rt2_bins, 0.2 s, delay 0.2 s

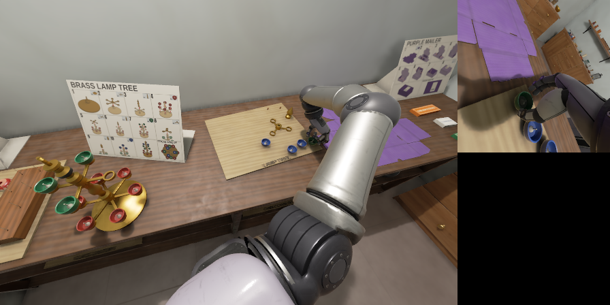R 303 -594 47, 0 0 -100, -97 -24 0, 41, tips 12 13 104, 20 66 105, 5 66 105, -8 34 55. Base. Head -31 54. Camera 113 -40 556, 51 -30 -81, -51 -86 0

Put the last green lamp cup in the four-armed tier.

0 128 128 128 128 128 128 189 128 125 128 128 125 128 128 131 128 128 128 128 128 128 128 128 128
